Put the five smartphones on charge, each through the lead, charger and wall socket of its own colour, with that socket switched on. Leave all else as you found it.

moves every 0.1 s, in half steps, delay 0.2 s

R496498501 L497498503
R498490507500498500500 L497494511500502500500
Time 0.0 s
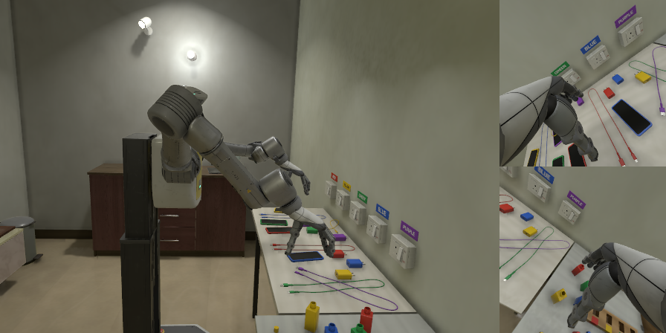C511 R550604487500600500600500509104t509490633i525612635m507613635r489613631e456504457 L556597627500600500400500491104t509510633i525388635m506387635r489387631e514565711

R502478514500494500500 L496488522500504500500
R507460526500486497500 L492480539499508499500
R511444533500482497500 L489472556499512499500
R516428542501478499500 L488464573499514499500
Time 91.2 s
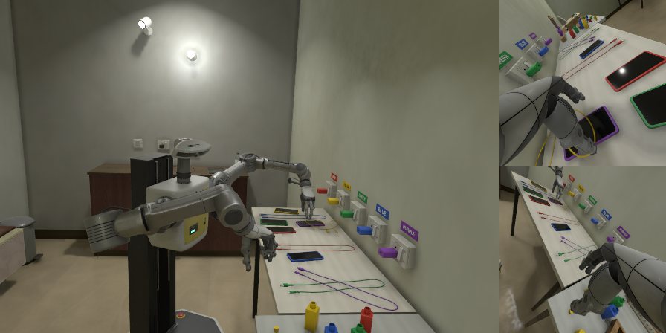C511 R513617492507600506576491564066t512510634i526591636m507592635r489543571e407587468 L586651710500600498479502598090t510502634i526397638m506395635r489457572e501590757

L499548499i500495498e510520499
L499540499i501495498e509512498
L499528499i501496498e507514499
L497516500i501496498e504508499
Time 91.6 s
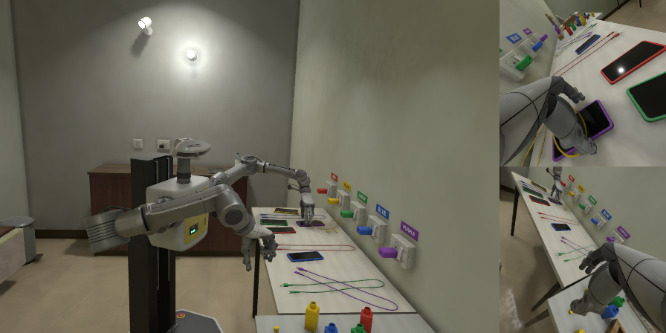C511 R513617492507600506576491564066t512510634i526591636m507592635r489543571e407587468 L586661710500600498480502598090t510502634i525397637m506395635r489457572e502594757

Li500496498e503508500
Lt500492501i500494498m500504500r500500499
Lt501481501i500499500m500509500r500500497
Lt501471501i499505501m500514500r500500497
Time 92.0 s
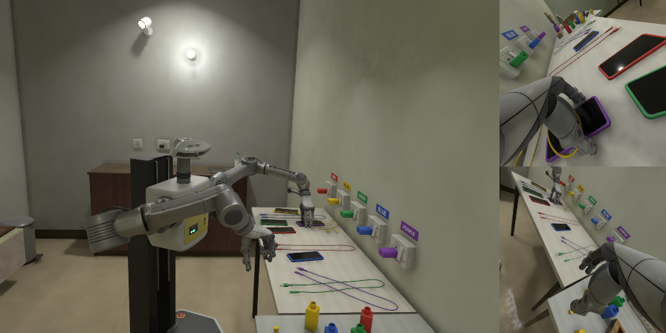C511 R513617492507600506576491564066t512510634i526591636m507592635r489543571e407587468 L586664710500600498480502598090t510503634i525397638m506395635r489457571e502595757

Lt502467498i499509501m500514499r500500497
L499508499t501470497i499511501m500512499r500500497
L499508499t501472495i500508499m500515498r500500497
Lt501472495i500509499m500517497r500500497
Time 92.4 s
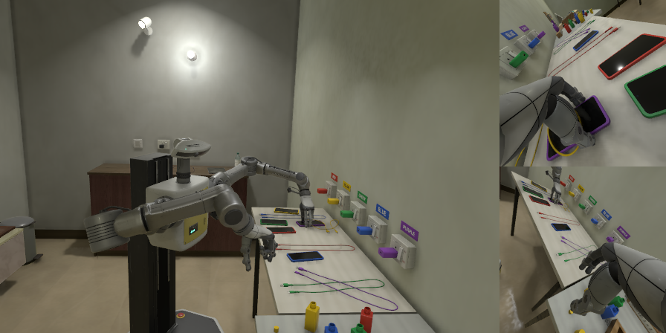C511 R513617492507600506576491564066t512510634i526591636m507592635r489543571e407587468 L586664711500600499480501598070t512489635i525402638m506404635r489457568e502595757

Lt501471495i500510499m500519497r500499497
Lt501469494i500511499m500520497r500499497
Lt502468494i500511499m500520497r500499497
Lt501468494r500499498
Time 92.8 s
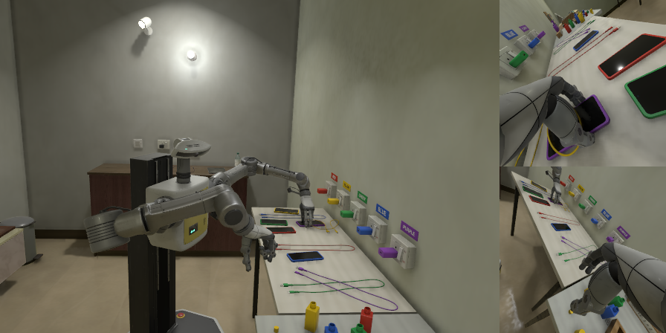C511 R513617492507600506576491564066t512510634i526591636m507592635r489543571e407587468 L586664710500600499480501598069t512489634i525404637m507405635r489456564e502595757

L497502500t501468494r500499498
L497496500t501468494r500498499
L493490498t501468494
L485482498t501468495
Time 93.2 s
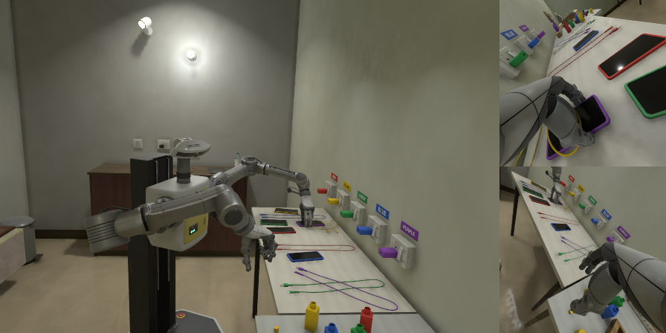C511 R513617492507600506576491564066t512510634i526591636m507592635r489543571e407587468 L586664710500600499480501598068t512489634i526404636m507405635r489454560e502595757

L476478497t501469495
L465480494t501468495
L457484491t501468494
L447488489t501468494
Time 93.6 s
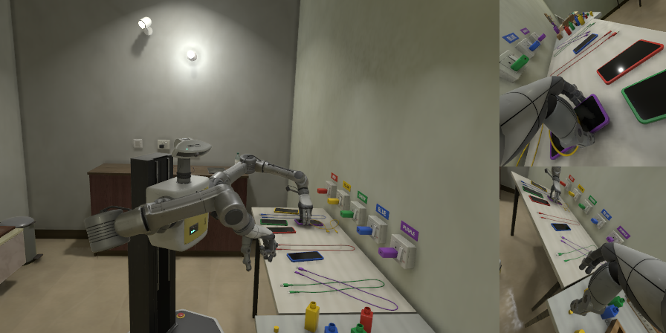C511 R513617492507600505576491564066t512510634i526591636m507592635r489543571e407587468 L582661709500600498480502598068t512489634i526404636m507405635r489453560e499589757

L437492487t501468494
L428494486t501469494
L428496486t501469494
L433496488t501469494
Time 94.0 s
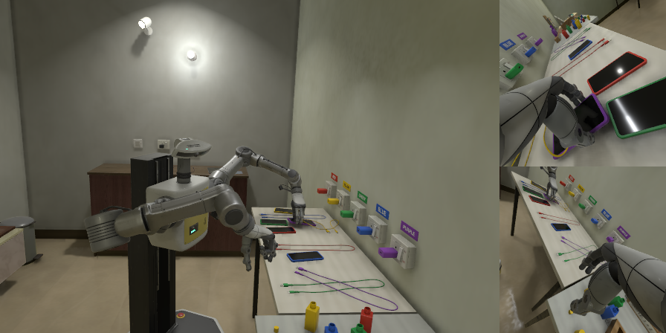C511 R513617492507600506576491564066t512510634i526591636m507592635r489543571e407587468 L569659707500600498480502598068t512489634i526404636m507405635r489453560e491576756

L438496488t501469494
L448494490t501469495m499521496
L458492492t501469495
L472494496t501469495
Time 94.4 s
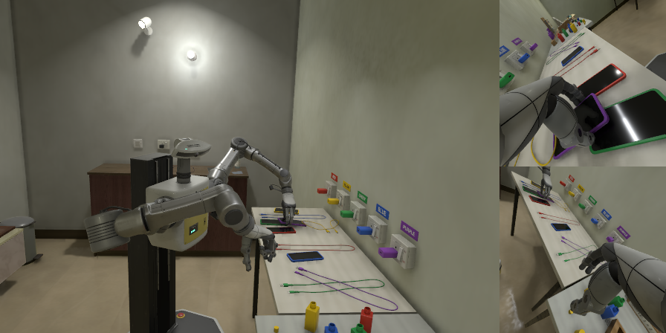C511 R513617492507600506576491564066t512510634i526591636m507592635r489543571e407587468 L556659704501600498480502598068t512489634i526404636m507404635r489453560e484564753

Lt501469494
Lt501469494
Lt501469494
Lt501469495
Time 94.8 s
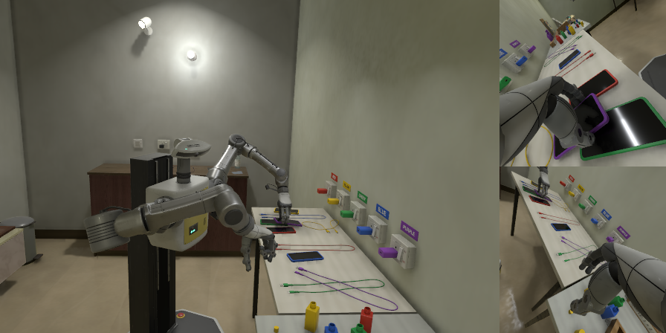C511 R513617492507600506576491564066t512510634i526591636m507592635r489543571e407587468 L553659703500600498480502598068t512489634i526404636m507405635r489453560e482562752

Lt501469495e498510507
Lt501469495
Lt501469494e495518512
Lt501469494
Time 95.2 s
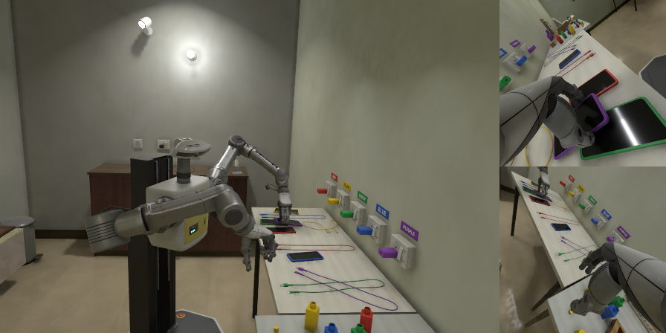C511 R513617492507600506576491564066t512510634i526591636m507592635r489543571e407587468 L553658703500600498480502598068t512489634i526404636m507405635r489453560e482563753

Lt501469495e494516511
L499498499500496500500t501469495
L502496490500492500500t501469495
L508494482500484500500t501469495
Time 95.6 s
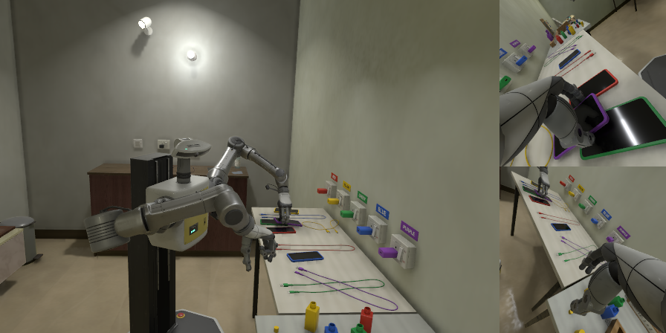C511 R513617492507600506576491564066t512510634i526591636m507592635r489543571e407587468 L553659703500600498479502598068t512489634i526404636m507405635r489453560e480566755

L514494474499474501500t501469495
L517494468497468503500t501469495e506504500
L517494465497466503500t501469495
L520494463499466501500t501469495
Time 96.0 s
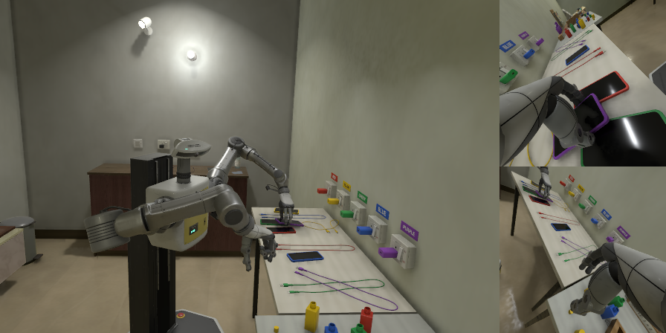C511 R513617492507600506576491564066t512510634i526591636m507592635r489543571e407587468 L556658698498600497463502593068t512489634i526404636m507405635r489453560e481566755

L520494463499464501500t501469495
L522494461499464501500t501468495
L525494462497464500500t501469495
L525496462497464500500t501469495
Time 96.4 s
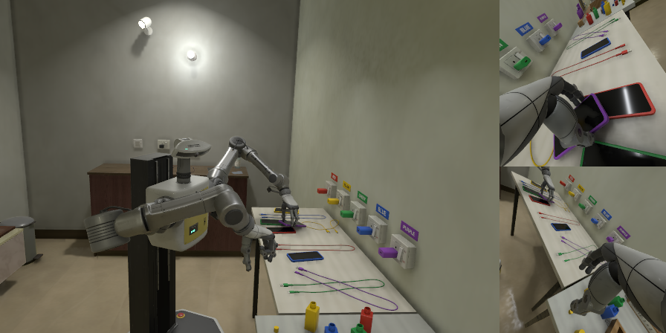C511 R513617492507600505576491564066t512510634i526591636m507592635r489543571e407587468 L561657690497600496440501580068t512489634i526404636m507405635r489453560e484565754

L526496460499464499500t501469495
L526498457499466499500t500469495
L530498459499466499500t500469495
L535498461500464497500t500469495
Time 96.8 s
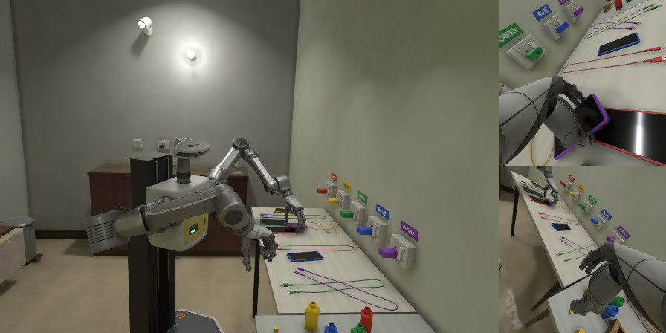C511 R513617492507600506576491564066t512510634i526591636m507592635r489543571e407587468 L567657682497600494422501562068t512489634i526404636m507405635r489453560e489569754

L539500459502462496500t500468495
L539502454503464494500t500468495
L541504450506466495500t500469494
L538506447510470496500t500469494
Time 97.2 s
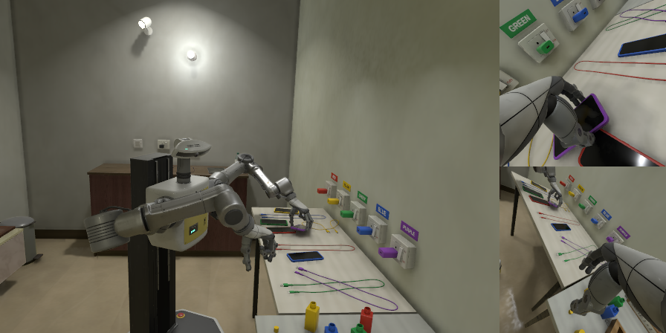C511 R513617492507600505576491564066t512510634i526591636m507592635r489543571e407587468 L575658673500600495408502539068t512489634i526404636m507405635r489453560e500600758

L534510445514476495500t500469494
L527512452517484495500t500469494
L516514464519490494500t500469495
L508514476517494495500t500469495
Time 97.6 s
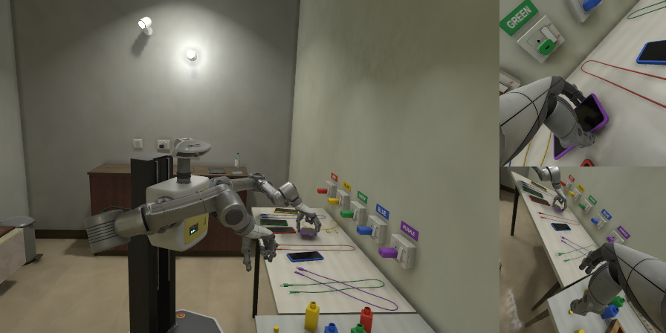C511 R513617492507600505576491564066t512510634i526591636m507592635r489543571e407587468 L583660662503600504402502522068t512489634i526404636m507405635r489453560e518621747

L502512487516498497500t500469495
L497510494513500496500t500469494
L497506497510500499500t500469494
L499504499506500500500t500469494
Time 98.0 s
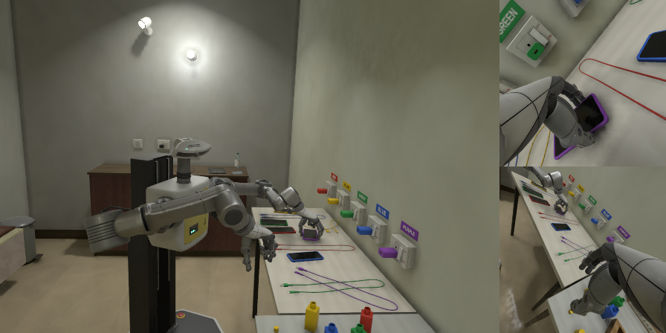C511 R513617492507600506576491564066t512510634i526591636m507592635r489543571e407587468 L584663659505599515402503519068t512489634i526404636m507405635r489453560e525626740

L499500501t500469494
Lt500469494
Lt500469495i500512501
L499500501t500469495
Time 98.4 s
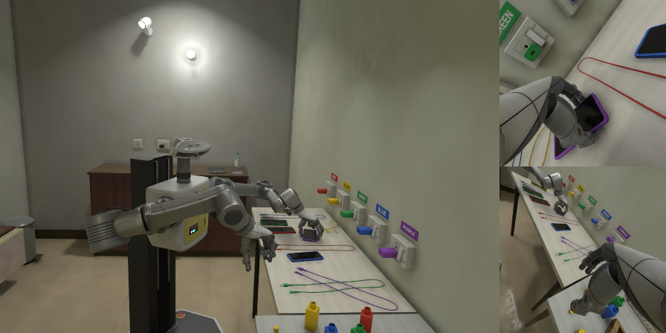C511 R513617491507600506576491564066t512510634i526591636m507592635r489543571e407587468 L584663659506598517402502519068t512489634i526404636m507405635r489453560e526627739

L499502501t500483498i500506500m500512498
Lt500498500i500501500m500501500
Lt500501500i500499500m500499500
Li500499500
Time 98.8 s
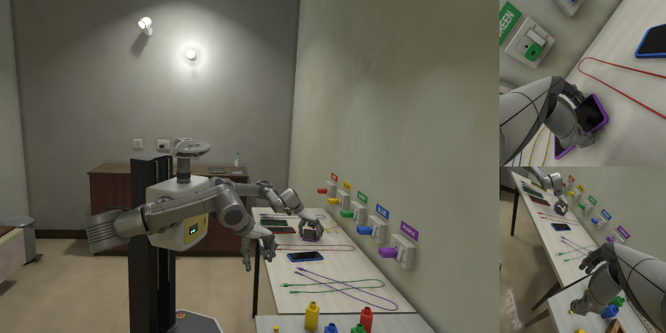C511 R513617492507600506576491564066t512510634i526591636m507592635r489543571e407587468 L584663659506598517402503519070t512490634i526404636m507404635r489453560e526627739

Lt500499500i500498500m500499500
Lt500499500i500498500m500498500
Lt500503500i500494500m500495500
Lt499509499i500488499m500493500r500502505
Lt498512499i500486498m500492500
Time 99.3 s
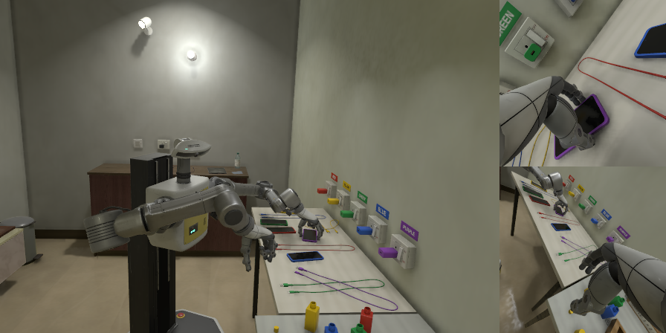C511 R513617491507600506576491564066t512510634i526591636m507592635r489543571e407587468 L584663659506598517402503519073t512492634i525403636m507402635r489453560e526627739

Lt499508500i500487498m500495500r500501506
Lt500503501i500496500m500499500r500501506
Lt500499501i500502501m500502500
L499496501i500506501r500501503
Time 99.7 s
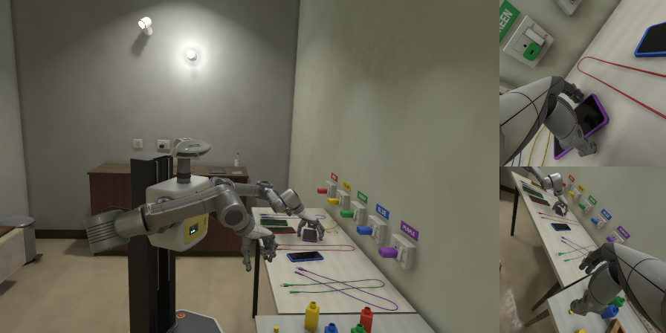C511 R513617492507600506576491564066t512510634i526591636m507592635r489543571e407587468 L584664659505598517402502519097t510503633i526386634m507394635r489455567e526627739

L499496501t500499500i500504501
L500494503i500501499m500501500
L500492506497500500500i501496498
L501492513493500501500i501496498
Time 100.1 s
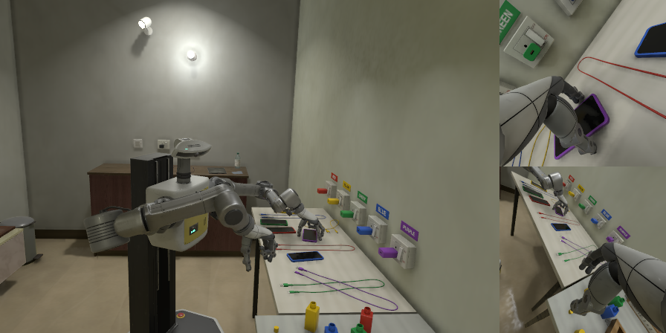C511 R513617492507600506576491564066t512510634i526591636m507592635r489543571e407587468 L584664659505598517402502519090t510502634i525395637m507396635r489456571e526627739

L503494519491500502500i501496498
L505496523487500504500i500496498
L506498527484498503500i500495498
L506500527484498503500i500499498
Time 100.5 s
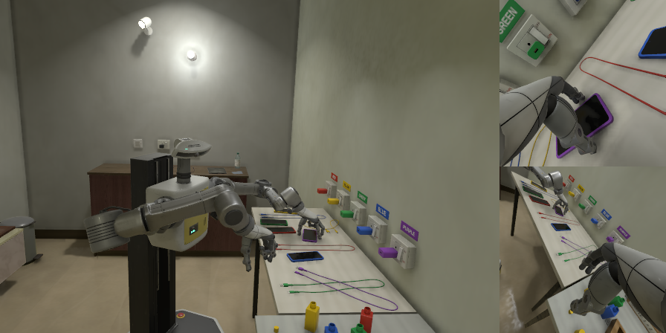C511 R513617492507600506576491564066t512510634i526591636m507592635r489543571e407587468 L585662662504599512402502519089t510502634i526397637m507396635r489456571e522624743

L504504526486498502500
L505506520490500501500i500501498e479488519
L502508514493500501500
L501508507
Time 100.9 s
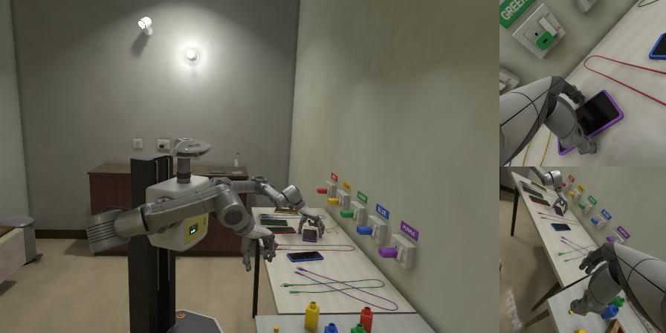C511 R513617492507600506576491564066t512510634i526591636m507592635r489543571e407587468 L586663666502600502402501518089t510502634i525396636m507396635r489456571e516621749

hold
L499504501
hold
hold
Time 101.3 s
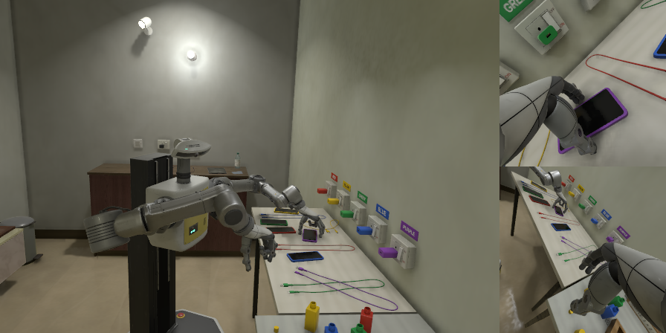C511 R513617491507600506576491564066t512510634i526591636m507592635r489543571e407587468 L587664667502600500402502518089t510502634i525396635m507397635r489456571e515621749

Lt500497500i500504500m500503500
Lt501496500i500506500m500505500
Lt501495500i500506500
Lt501494500i500506500m500506500
Lt501494500i500506500
Lt501493500i500506500m500505500
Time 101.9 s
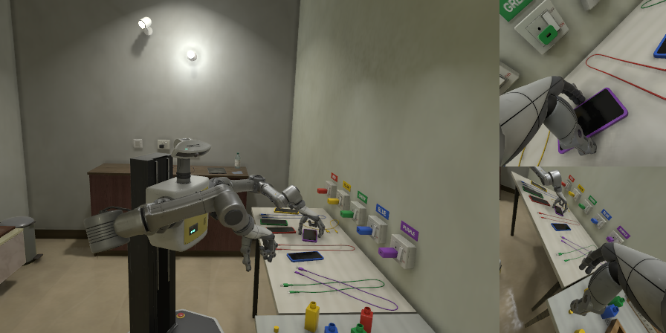C511 R513617492507600506576491564066t512510634i526591636m507592635r489543571e407587468 L587664668501600500402501518082t510500633i525404635m507400635r489456571e515621749

Lt501493500i500506500m500505500
Lt501493501i500500501m500505501
Lt500498500i500499500m500505500
Lm500505500
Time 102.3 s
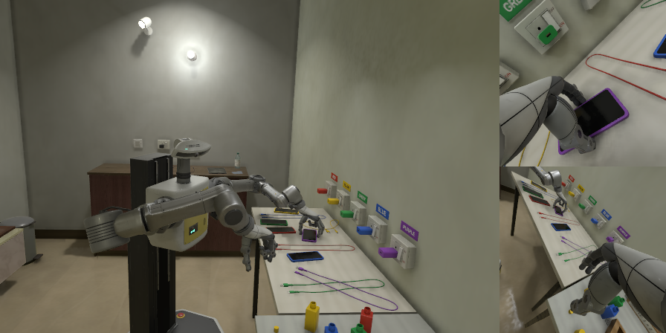C511 R513617492507600506576491564066t512510634i526591636m507592635r489543571e407587468 L587664668501600500402501518074t511497633i525409635m507405635r489456571e515621749

Lt500498500i500499500m500505500
Lm500505500
Lt500494501i500502500m499501500
Lt501481500i500509499m499506499r500500498
Lt502468498i499514499m499512498r500500497
Lt503463496i499515499m500515498r500500497
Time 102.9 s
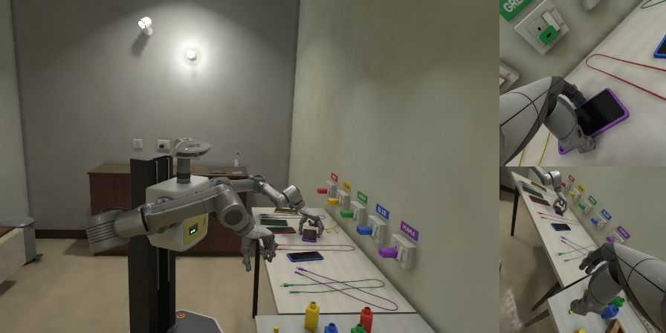C511 R513617492507600506576491564066t512510634i526591636m507592635r489543571e407587468 L587664668501600500402501518072t511496634i525408635m507408635r489456571e515621749

Lt503463495i499515499m500515498r500500497
Lt502464495r500500497
Lt502464495i499515499r500500497
Lt502464495r500499497
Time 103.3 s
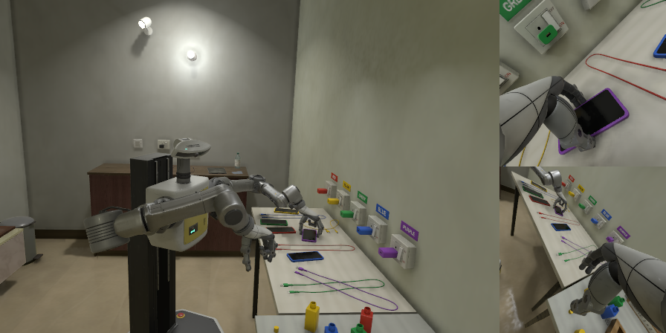C511 R513617492507600506576491564066t512510634i526591636m507592635r489543571e407587468 L587664668501600500402501518068t511494634i526410635m507410635r489456567e515620749

Lt502464495r500499497
L500504500t502464495r500499497
L500500500t502464495
L499494501t502464495i498516498r500499498
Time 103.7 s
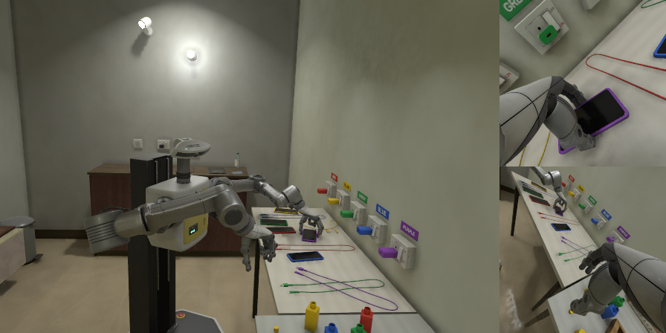C511 R513617492507600506576491564066t512510634i526591636m507592635r489543571e407587468 L587664668501600500402501518068t511494634i526410635m507410635r489455563e515621749

L499486501t502465495m499516497r500498499
L497478500t502465495
L497472500t502465495
L497470500t502465495
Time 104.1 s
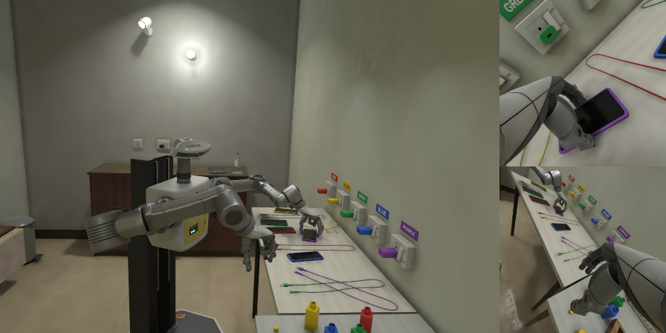C511 R513617492507600506576491564066t512510634i526591636m507592635r489543571e407587468 L587662668501600500402501518068t511494634i525410635m507409635r489454560e515619750

L500468500t502465495
L502472487t502465495
L509478465t501465495
L517486439500502500500t501465495
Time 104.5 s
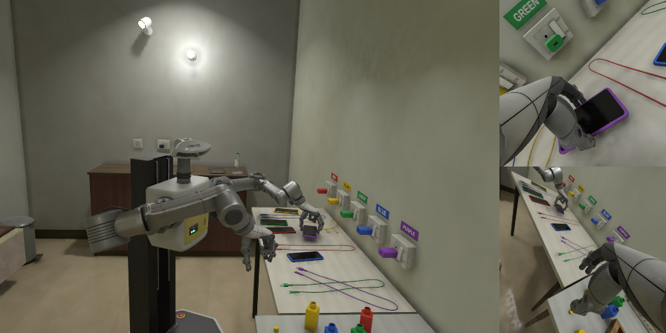C511 R513617492507600506576491564066t512510634i526591636m507592635r489543571e407587468 L587657667501600500402501518068t511493634i525410635m507409635r489453560e516617749

L524490416500504500500t501465495
L526492401500504500500t501465495
L528492391500504500500t501465495
L531492385499504499500t501465495
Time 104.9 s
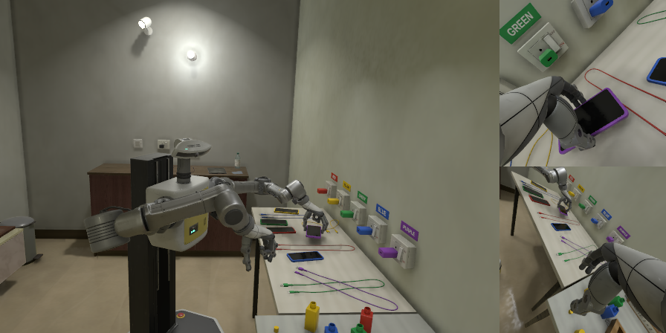C511 R513617492507600505576491564066t512510634i526591636m507592635r489543571e407587468 L591654653501600500402501519068t511493634i525410635m507409635r489453560e530625735

L533492384500504497500t501465495
L531494385500504497500t501465495
L531494385499504499500t501465495e548504389
L533494387499504499500t500465495e541498390
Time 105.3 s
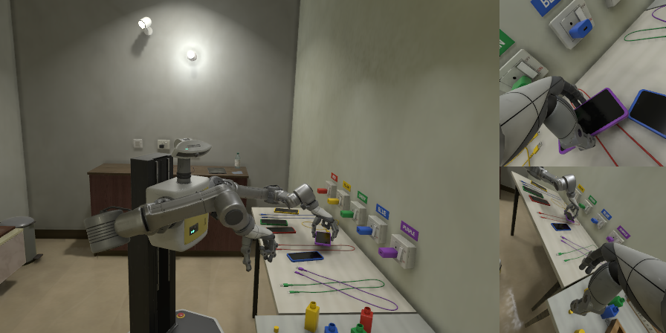C511 R513617492507600505576491564066t512510634i526591636m507592635r489543571e407587469 L598653629501600500402501522068t511493634i525410635m507409635r489453560e544629712

L531494394499504499500t500465495m500516496e532496395
L524496411t500465495e523496409
L518496433499502499500t500465495
L510496461t500465495m500516497
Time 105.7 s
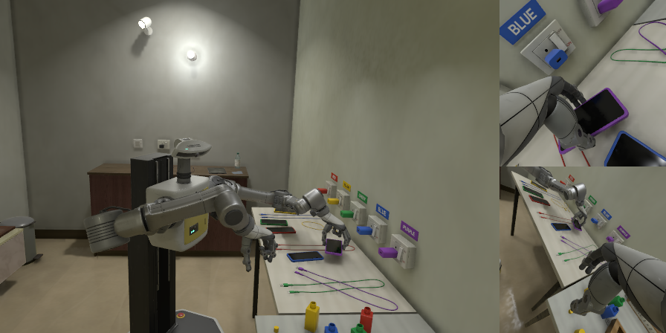C511 R513617491507600506576491564066t512510634i526591636m507592635r489543571e407587469 L605653605500600501403500525068t511494634i525410635m507409635r489453560e551628690

L506496486t500465495
Lt500465495
Lt500465495
Lt500465495
